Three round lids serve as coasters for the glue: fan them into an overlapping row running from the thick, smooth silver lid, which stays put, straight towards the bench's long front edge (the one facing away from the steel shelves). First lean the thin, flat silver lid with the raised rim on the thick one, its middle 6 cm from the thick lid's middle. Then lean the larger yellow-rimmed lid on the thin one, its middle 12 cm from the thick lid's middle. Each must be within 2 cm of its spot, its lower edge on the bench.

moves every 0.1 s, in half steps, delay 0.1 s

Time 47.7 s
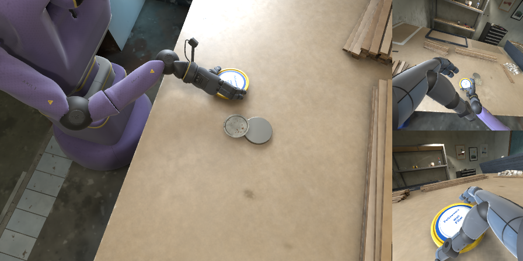C568 R525689363577558527548476415083t520476596i526603600m507603600e417673331 L485598420486563424403476498083t517511604i526408607m507408607e472618507

hold
hold
R496496495498502499500t494501500m501495502
R496494493497502497500
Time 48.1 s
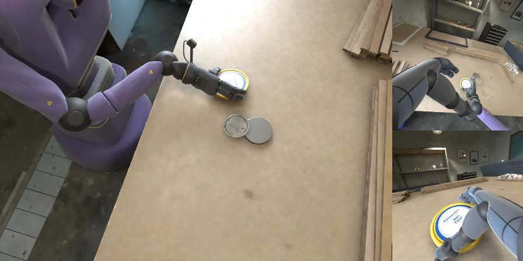C568 R525689363577558526547474416083t520476597i526603600m507603600e417673330 L485598420486563424403476498083t517511604i526408607m507408607e472618507

R496492493497500497500
R495494491
R496496493498500499500
Rt498501500m501494503
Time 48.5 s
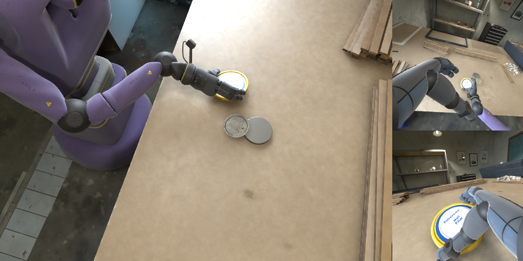C568 R525688361578557524547472416083t518476596i526602600m507602600e417673329 L485598420486563424403476498083t517511604i526408607m507408607e472618507

hold
hold
R496500493500498500500
R494500485500494500500
R490500474500492500500
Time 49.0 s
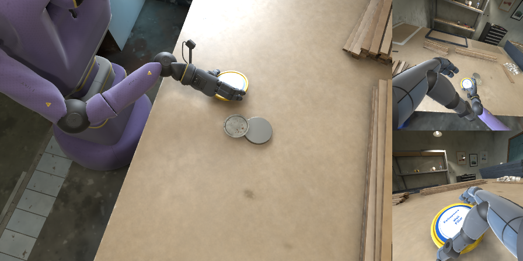C568 R524688361578557525548472417083t519477597i526602600m507602600e416673328 L485598420486563424403476498083t517511604i526408607m507408607e472618507

R486500467500492500500e486492460
R484500461498490501500
R484500461498490501500
R484500459498490501500t496499499m501494502
